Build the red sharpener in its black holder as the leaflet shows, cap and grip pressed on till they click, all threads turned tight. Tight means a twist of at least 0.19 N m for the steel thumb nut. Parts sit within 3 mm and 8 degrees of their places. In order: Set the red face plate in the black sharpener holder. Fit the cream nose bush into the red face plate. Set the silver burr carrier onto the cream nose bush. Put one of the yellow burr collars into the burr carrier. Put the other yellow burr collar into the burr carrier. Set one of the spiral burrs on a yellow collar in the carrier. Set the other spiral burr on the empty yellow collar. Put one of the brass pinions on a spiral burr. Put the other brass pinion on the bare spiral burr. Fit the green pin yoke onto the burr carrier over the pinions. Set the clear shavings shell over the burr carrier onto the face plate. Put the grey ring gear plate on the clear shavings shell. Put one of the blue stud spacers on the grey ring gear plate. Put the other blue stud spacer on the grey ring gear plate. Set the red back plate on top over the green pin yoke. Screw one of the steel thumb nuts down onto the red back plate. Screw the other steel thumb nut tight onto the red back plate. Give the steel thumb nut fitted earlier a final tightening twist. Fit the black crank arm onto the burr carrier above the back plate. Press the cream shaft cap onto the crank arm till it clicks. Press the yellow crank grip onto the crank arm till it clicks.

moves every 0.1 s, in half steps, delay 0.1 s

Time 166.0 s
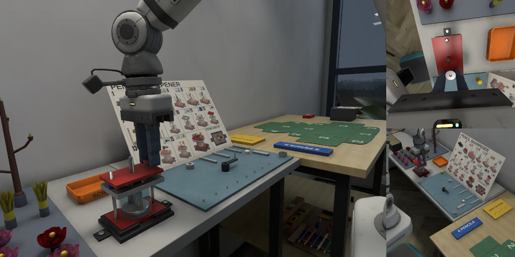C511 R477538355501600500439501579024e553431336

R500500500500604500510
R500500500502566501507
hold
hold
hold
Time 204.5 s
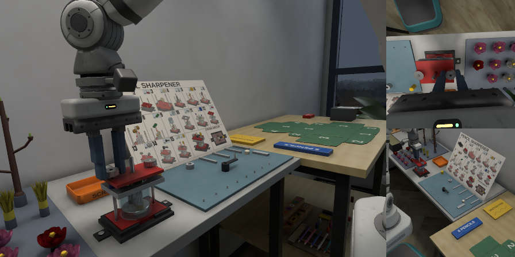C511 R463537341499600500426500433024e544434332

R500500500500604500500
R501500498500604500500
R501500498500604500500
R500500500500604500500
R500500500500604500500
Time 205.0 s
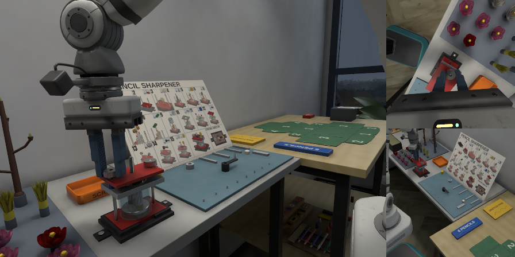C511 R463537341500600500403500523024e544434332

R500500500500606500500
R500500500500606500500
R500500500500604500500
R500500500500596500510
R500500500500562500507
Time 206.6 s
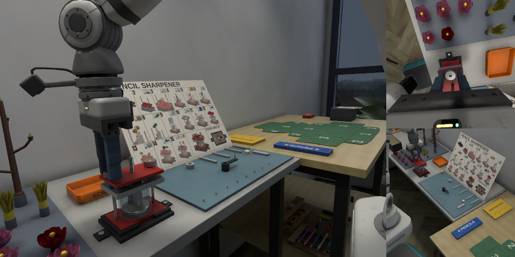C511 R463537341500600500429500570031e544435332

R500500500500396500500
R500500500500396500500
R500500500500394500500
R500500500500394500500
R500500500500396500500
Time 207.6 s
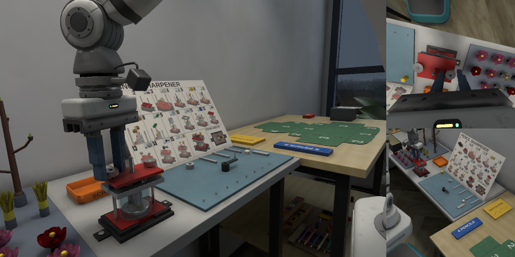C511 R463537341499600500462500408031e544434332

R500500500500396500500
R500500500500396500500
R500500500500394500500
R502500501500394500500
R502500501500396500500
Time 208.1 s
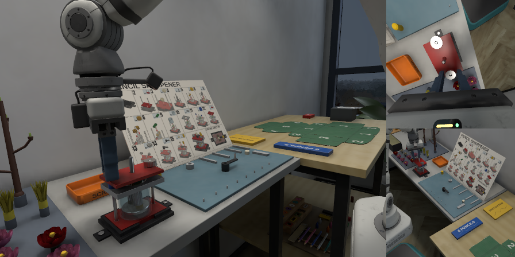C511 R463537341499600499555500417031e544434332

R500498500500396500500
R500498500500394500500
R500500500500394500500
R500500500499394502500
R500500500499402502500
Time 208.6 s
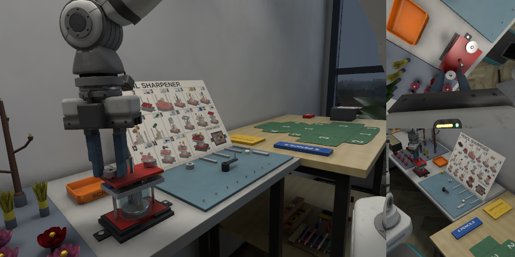C511 R463537341500600499600500499031e544435332

R502500501500438500500
hold
hold
R500498500500500500469
hold
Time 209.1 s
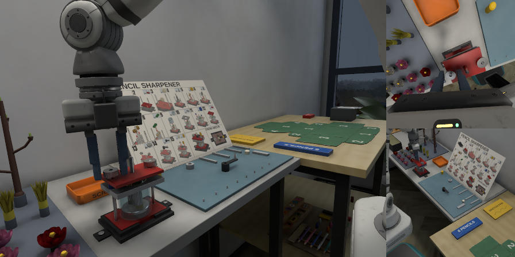C511 R463537341500600499590500544031e544435332

hold
hold
hold
hold
R500500500500544500500
R500500500500588500500
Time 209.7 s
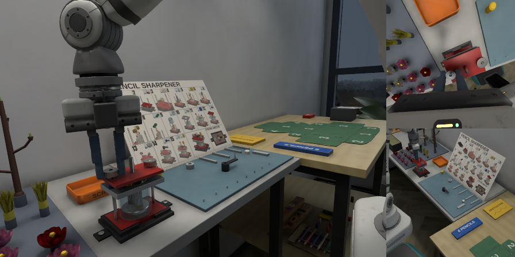C511 R463537341500600499589500545023e544435332

R500500500500604500500
R500500500500604500500
R500500500500606500500
R500500500500606500500
R500500500500604500500
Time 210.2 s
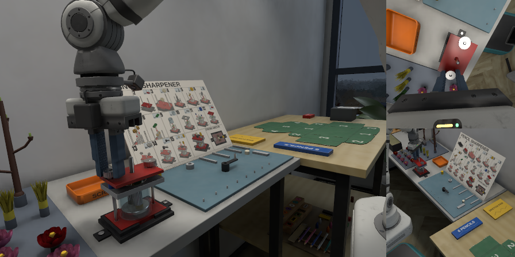C511 R463537341499600499591500458023e544434332

R500500500500604500500
R500500500501606498500
R500500500501606498500
R500500500500606500500
R500500500500606500500
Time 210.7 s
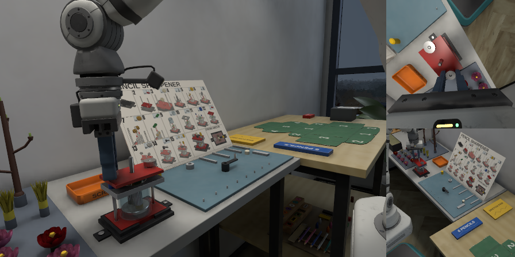C511 R463537341499600500516500401023e544434332

R500500500500606500500
R500500500500604500500
R500500500500604500500
R500500500500606500500
R500500500500606500500
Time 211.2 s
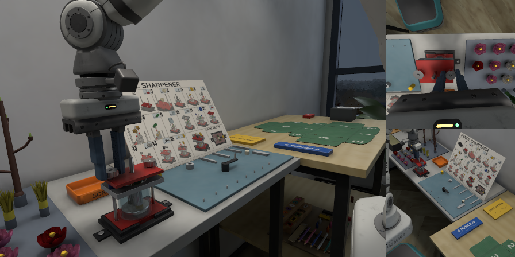C511 R463537341499600500427500431023e544434332

R500498500500606500500
R500498500500606500500
R500498500500604500500
R500498500500604500500
R500498500500606500500
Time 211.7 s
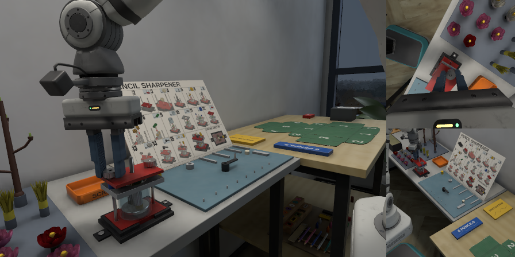C511 R463537341500600500402500522023e544434332

R500498500500606500500
R500498500500606500500
R500498500500606500500
R500498500500598500510
R500498500500562500508
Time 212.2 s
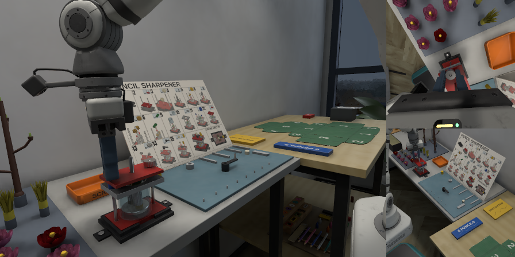C511 R463537341500600500464500593023e544435332

hold
hold
R500500500500500500500
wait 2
R500502500500456500500
R500502500500412500500
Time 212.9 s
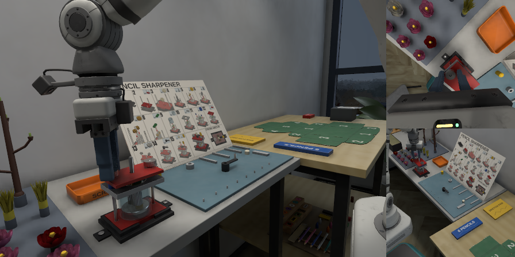C511 R463537341500600500491500600031e544435332

R501500498500396500500
R501500498500396500500
R502500501500394500500
R500500500500394500500
R500498500500396500500
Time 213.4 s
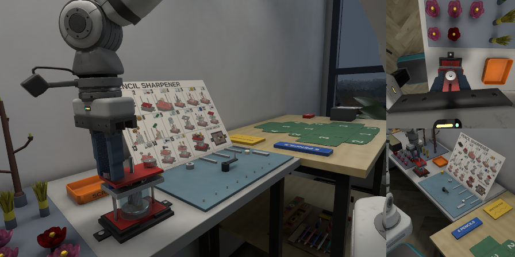C511 R463537341500600500416500555031e544435332

R500498500500396500500
R500500500500394500500
R500500500499394502500
R500500500500394500500
R500500500500396500500
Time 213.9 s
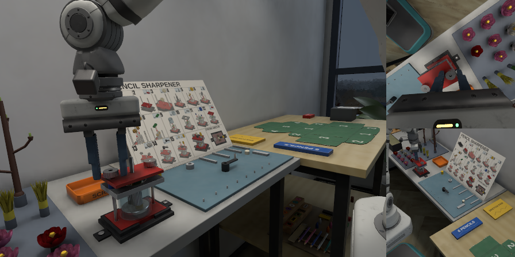C511 R463537341499600500408499461031e544434332

R500500500500396500500
R500500500500394500500
R500498500500394500500
R500500500500394500500
R500500500500394500500
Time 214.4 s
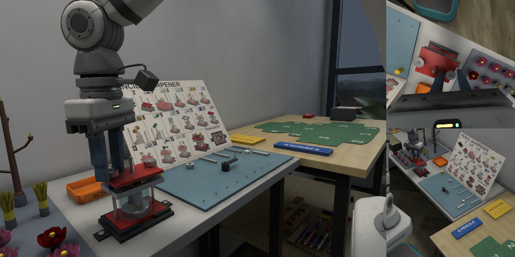C511 R463537341499600499480499402031e544434332

R500500500500396500500
R500500500500396500500
R502500501502394501500
R502498501501394502500
R500498500499396502500
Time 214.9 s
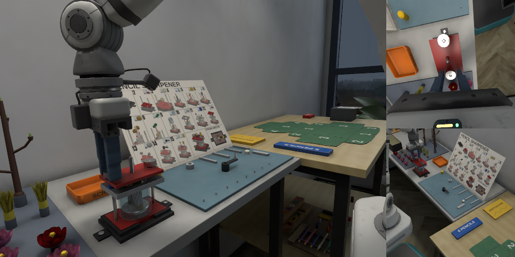C511 R463537341500600499570500429031e544435332

R500500500500396500500
R500500500500394500500
R500500500500394500500
R500500500500402500500
R500500500500438500500
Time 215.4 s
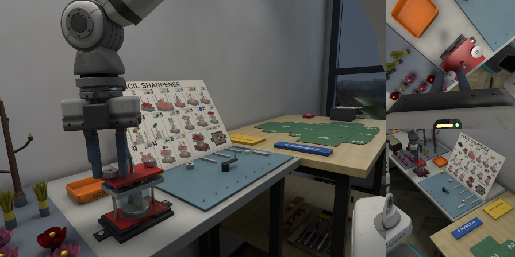C511 R463537341499600499598501518031e544435332

hold
hold
R500500500500500500469
hold
hold
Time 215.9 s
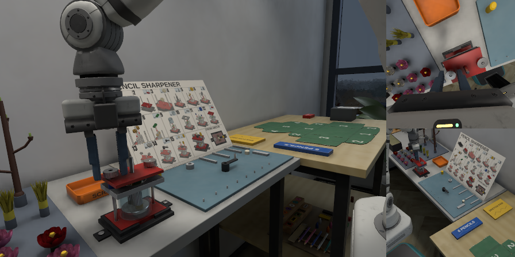C511 R463537341500600499590501545031e544435332

hold
hold
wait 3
R500498500500544500500
R500498500500586500500
R500498500500604500500
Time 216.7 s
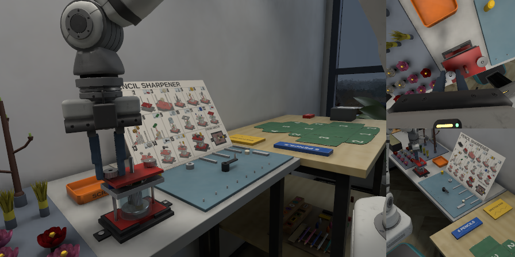C511 R463537341500600499594501533023e544435332

R500498500500606500500
R500498500500606500500
R500498500500604500500
R500498500500604500500
R500498500500606500500
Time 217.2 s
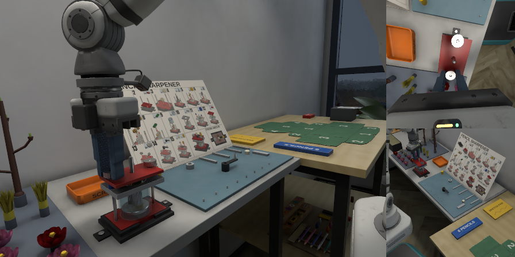C511 R463537341499600499581501441023e544434332

R500498500498606499500
R500498500498606499500
R500498500498606499500
R500498500498604499500
R500498500498604499500
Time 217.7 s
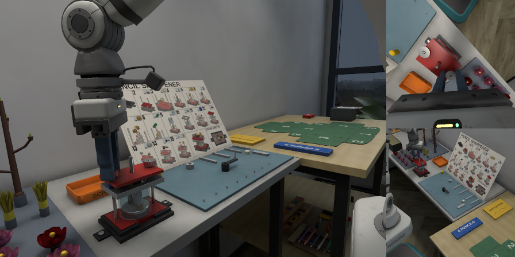C511 R463537341499600500496500400023e544434332

R501498498500606500500
R501498498500606500500
R500498500498606499500
R500498500498606501500
R500498500499606502500
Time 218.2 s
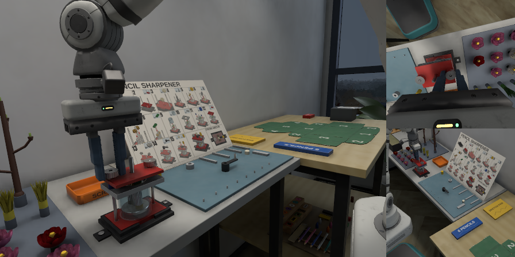C511 R463537341500600500415500447023e544434332

R500498500499604502500
R500498500500604500500
R500498500500606500500
R500498500499606502500
R500498500499606502500
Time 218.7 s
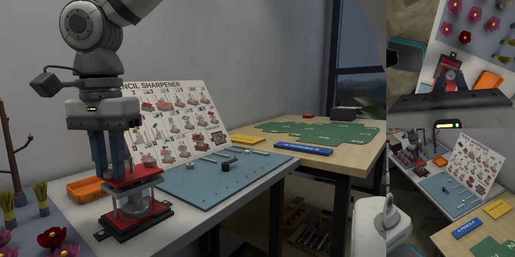C511 R463538341500600500409500541023e544435332

R500498500500606500500
R500498500500606500500
R500498500500598500510
R500498500500562500507
hold
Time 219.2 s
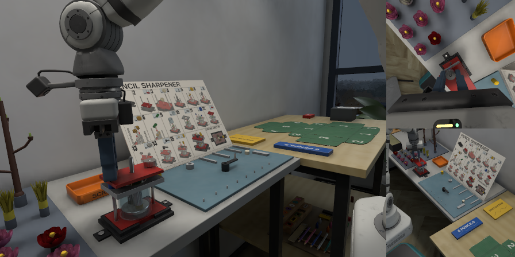C511 R463538341500600500481500598026e544435332

hold
hold
hold
R500500500500456500500
R500500500500414500500
R500500500500396500500
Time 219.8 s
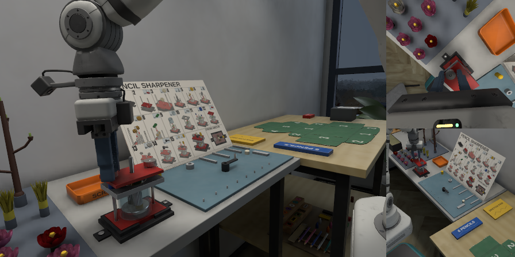C511 R463537341500600500478500598030e544435332

R500500500500394500500
R500500500500394500500
R500500500500396500500
R500500500500396500500
R500500500500394500500
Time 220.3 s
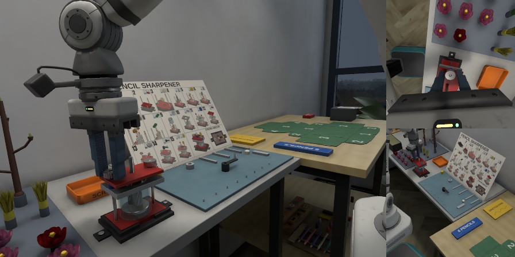C511 R463538341500600500407500538030e544435332

R500500500500394500500
R500500500500396500500
R500498500500396500500
R501498498500394500500
R501500498500394500500
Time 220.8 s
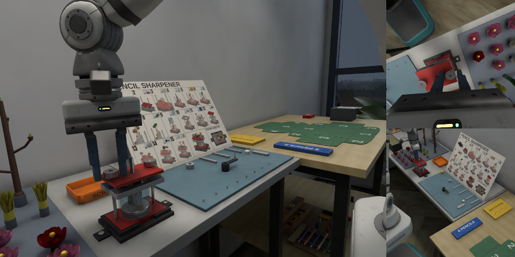C511 R463538341499600500417500444030e544435332

R500500500500394500500
R500500500500396500500
R502500501500396500500
R502500501500394500500
R500500500500394500500
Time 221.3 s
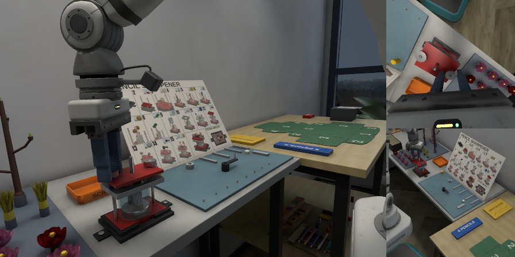C511 R463538341499600500499500400030e544434332

R500500500500396500500
R500500500500396500500
R500498500500394500500
R500498500500394500500
R500500500500394500500
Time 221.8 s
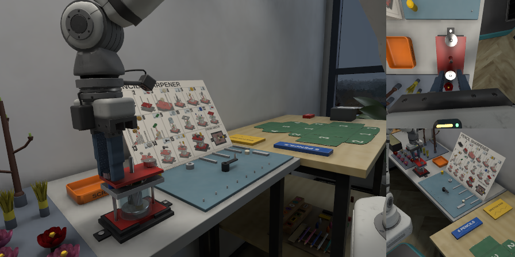C511 R463538341500600499583500444030e544435332

R500500500499394502500
R500500500499396502500
R502498501500402500500
R500500500502438501500
R500500500500478500500
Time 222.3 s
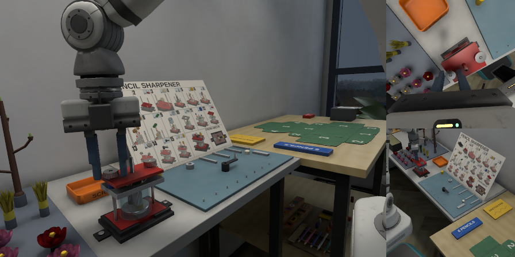C511 R463537341500600499594501535030e544435332

R500500500500496500500
R500500500500500500469
hold
hold
hold
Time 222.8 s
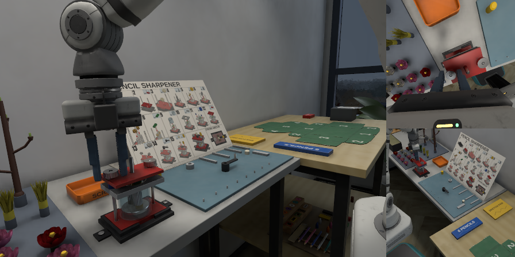C511 R463538341500600499589501545026e544435332

R500498500
hold
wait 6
R500496500500544500500
R500496500500588500500
R500496500500604500500
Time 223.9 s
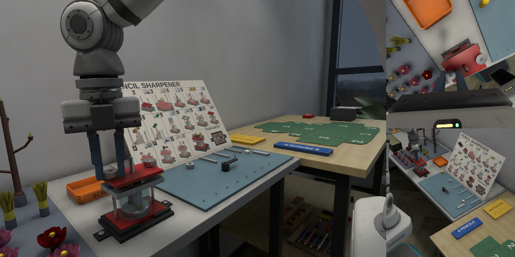C511 R463538341500600499597501524023e544435332

R500496500500604500500
R500496500500604500500
R500496500500606500500
R500496500500606500500
R500496500500604500500
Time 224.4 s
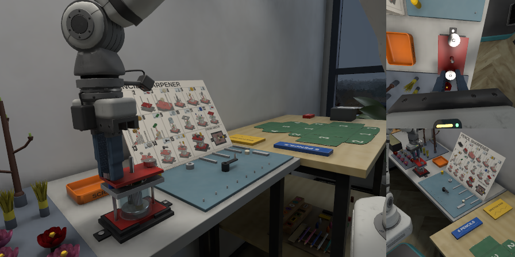C511 R463538341499600499575500433023e544434332

R500496500500604500500
R500496500498606499500
R500496500498606499500
R500498500500606500500
R501498498500606500500
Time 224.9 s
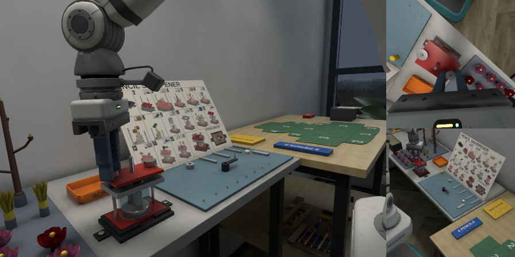C511 R463538341499600500487499401023e544434332

R500496500500606500500
R500496500498606499500
R500496500498606499500
R501496498500604500500
R501496498500604500500
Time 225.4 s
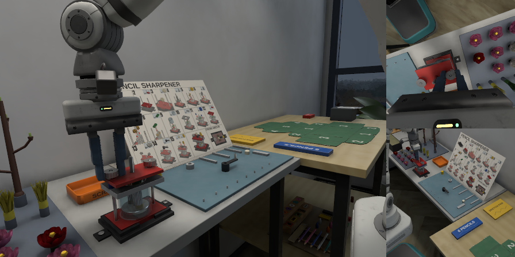C511 R463538341500600500410500456023e544435332

R501496498500606500500
R500496500500606500500
R500496500500604500500
R500496500499606502500
R500496500499606502500
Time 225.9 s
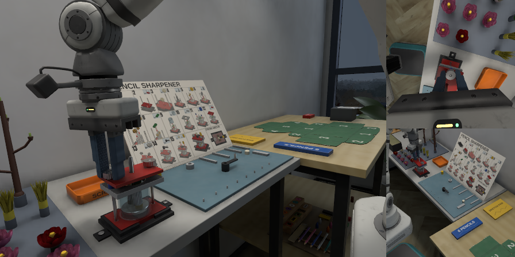C511 R463538341500600500413500549023e544435332

R500496500500606500500
R498496499500606500500
R500496500500598500510
R500496500500562500508
hold
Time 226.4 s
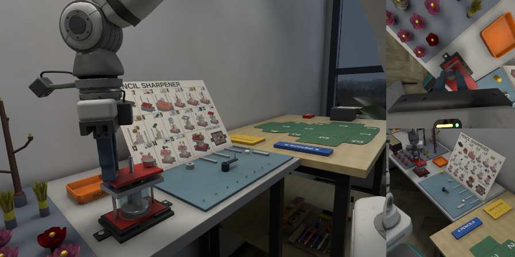C511 R463538341500600499487501599026e544435332

hold
hold
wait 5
R501502498
hold
hold
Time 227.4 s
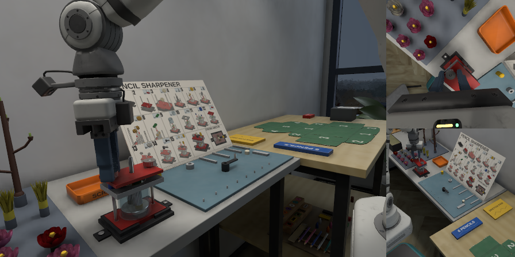C511 R463538341500600499490501600031e544435332

hold
R500500500500458500500
R500500500502414501500
R500500500501396502500
R502500501499394502500
R501500502500394500500
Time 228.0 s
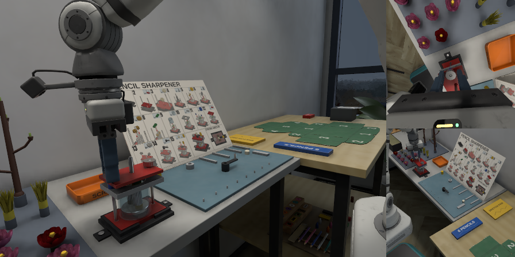C511 R463538341500600500444499583031e544435332

R500500500500396500500
R498500499500396500500
R500498500500394500500
R500498500500394500500
R500500500500396500500
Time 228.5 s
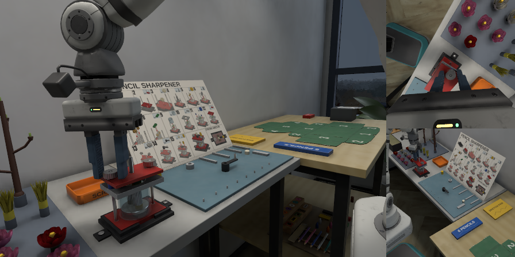C511 R463538341499600500400499499031e544434332

R500500500500396500500
R500500500500394500500
R500498500500394500500
R500500500500394500500
R500500500500394500500
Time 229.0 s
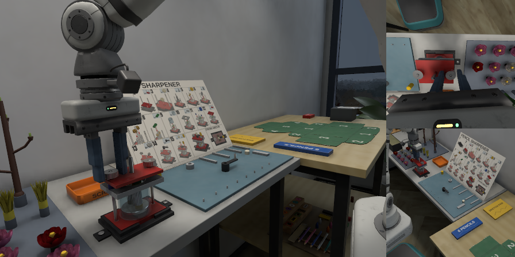C511 R463538341499600499445499417031e544434332

R500500500500396500500
R500500500502396501500
R500500500502394501500
R501498498500394500500
R500498500500396500500
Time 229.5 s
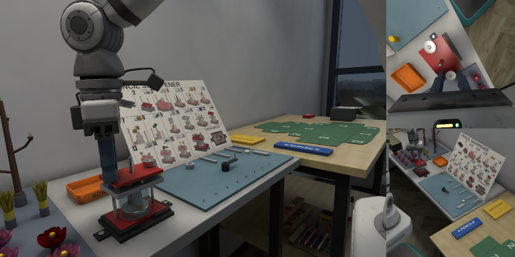C511 R463538341499600500538500407031e544435332

R500500500500396500500
R502500501500394500500
R502500501500394500500
R500500500500394500500
R500500500500396500500
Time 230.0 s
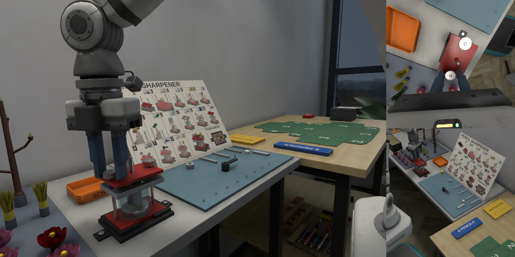C511 R463538341500600499598500480031e544435332

R500500500500402500500
R500498500499438502500
hold
R500500500500496500500
R500500500500500500469
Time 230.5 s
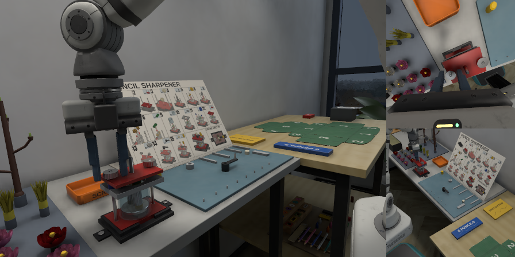C511 R463538341499600499590501544031e544435332

hold
hold
hold
hold
hold
R502500501500544500500
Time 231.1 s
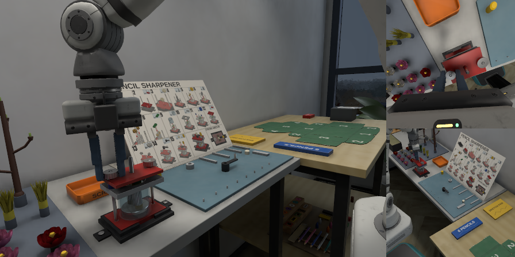C511 R463538341499600499590501544023e544435332

R500500500500586500500
R500500500500604500500
R500500500500604500500
R500498500498606499500
R500498500498606499500
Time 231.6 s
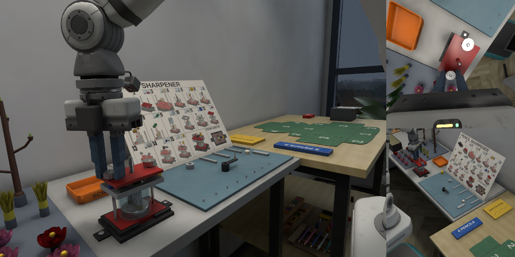C511 R463538341499600500594501467023e544435332

R500498500498606499500
R500498500500604500500
R500498500500604500500
R500498500498606499500
R500498500498606499500
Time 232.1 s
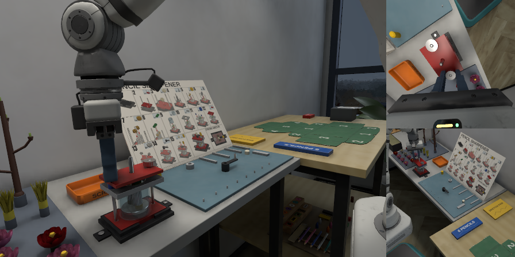C511 R463538341499600500526500403023e544434332

R500498500498606499500
R501498498498606499500
R501498498498606499500
R500498500498604499500
R500498500500604500500
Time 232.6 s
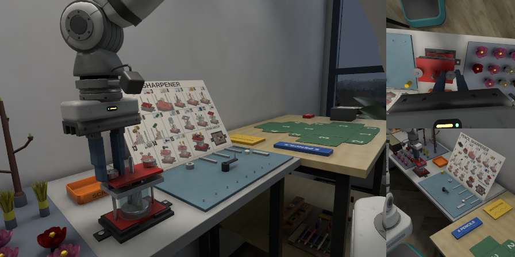C511 R463538341499600500434500425023e544435332

R500498500500606500500
R500498500500606500500
R500498500500606500500
R500498500500606500500
R502498501500604500500
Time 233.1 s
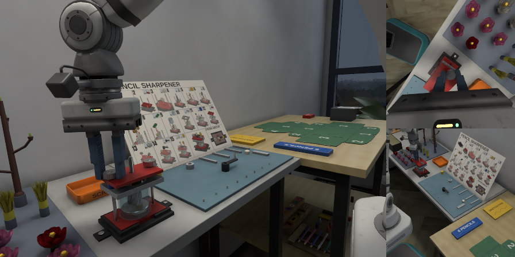C511 R463538341500600500401500513023e544435332

R502498501500604500500
R500498500500606500500
R500498500500606500500
R500498500500606500500
R502498501500598500510
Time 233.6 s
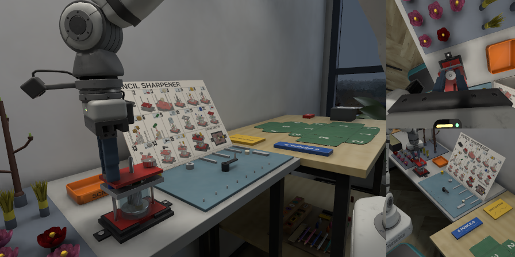C511 R463538341500600500455500589023e544435332

R500498500500562500507
hold
R500498500500504500500
hold
hold
